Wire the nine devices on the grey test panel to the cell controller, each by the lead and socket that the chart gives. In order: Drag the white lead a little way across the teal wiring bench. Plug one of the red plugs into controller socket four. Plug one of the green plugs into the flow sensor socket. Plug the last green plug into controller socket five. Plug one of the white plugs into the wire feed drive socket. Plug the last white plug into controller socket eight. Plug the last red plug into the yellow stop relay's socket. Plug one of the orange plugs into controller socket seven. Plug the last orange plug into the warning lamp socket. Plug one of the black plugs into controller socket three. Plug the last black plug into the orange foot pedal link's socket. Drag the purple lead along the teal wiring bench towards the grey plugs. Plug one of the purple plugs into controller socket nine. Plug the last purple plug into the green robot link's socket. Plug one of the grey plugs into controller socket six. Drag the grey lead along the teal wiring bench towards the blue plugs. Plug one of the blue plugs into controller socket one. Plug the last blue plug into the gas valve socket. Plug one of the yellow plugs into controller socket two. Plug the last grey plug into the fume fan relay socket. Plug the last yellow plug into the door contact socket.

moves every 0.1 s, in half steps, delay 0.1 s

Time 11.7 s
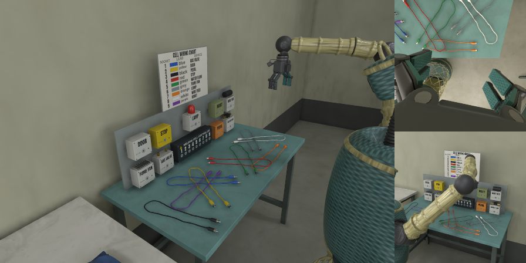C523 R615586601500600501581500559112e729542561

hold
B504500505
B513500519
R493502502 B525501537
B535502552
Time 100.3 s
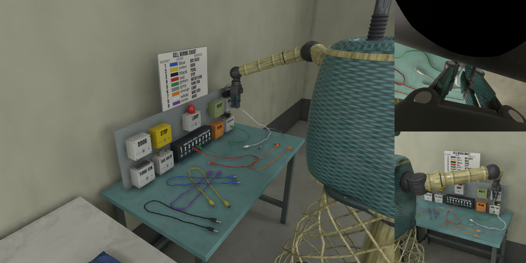C523 R565637684501600499559500581013e665543628

R503498497500502500510
hold
hold
hold
hold
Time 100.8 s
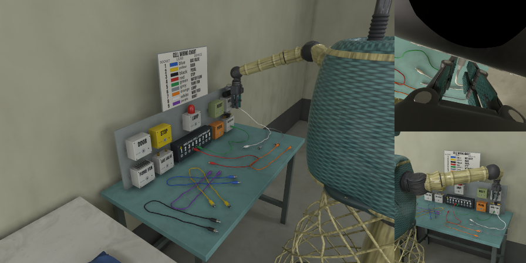C523 R566637684501600499559500581024e665543628

R497498497
hold
hold
R502498501
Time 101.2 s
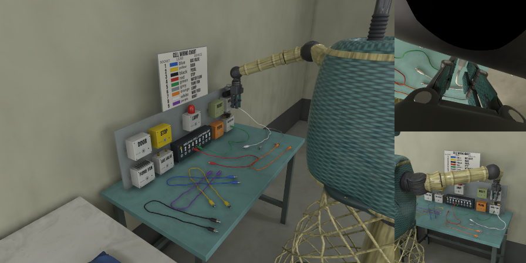C523 R565637684501600499559500581024e665543628

R502494501
R503486499
R503470491
R508454482
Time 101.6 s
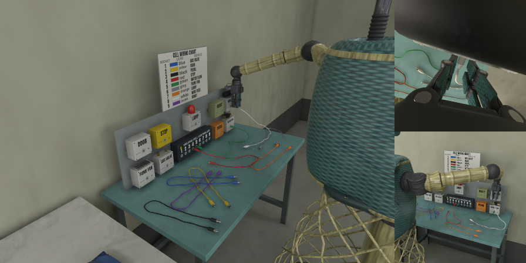C523 R566635684501600499559500581024e665542628

R517456457500500500503
R527472425
R536492398500496500503e576494494
R538504386500492500500e578504493
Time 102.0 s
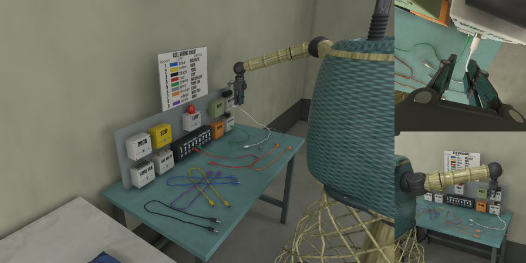C523 R571628672501600500559500581029e674537627

R534520385498480499500e566508493
R526542391497462501500e548514495
R519564405499448502500e530520498
R512576422499440504500e515526501
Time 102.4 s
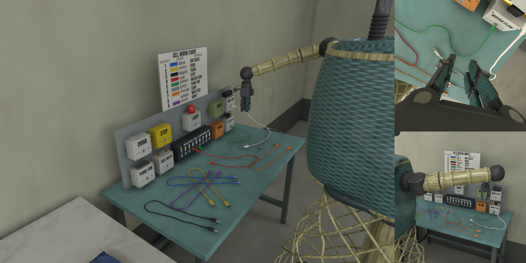C523 R578636647500600501536499593030e690540626

R506586432499436504503e503530503
R504594438501436504500e494530504
R506600439499440504500e490532505
R505598441499448504500
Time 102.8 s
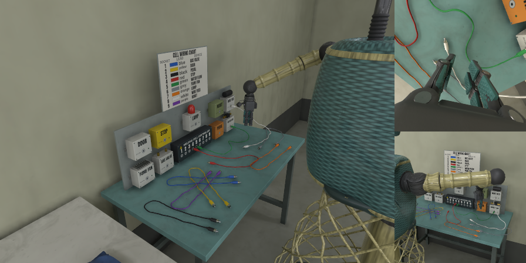C523 R579654635498600500495500600033e690545626

R505588449499456504500
R503572461499466504500
R503552473499476504500
R502534482499486502500e493516502
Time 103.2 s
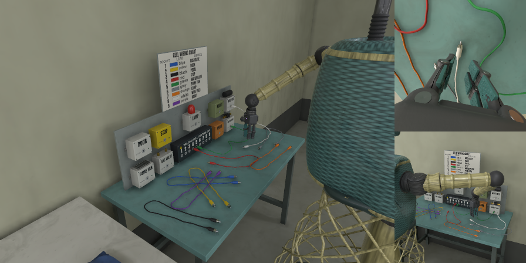C523 R580673625496600498464500593033e684551627

R502516488499492502500
hold
R501500498500500500500
hold
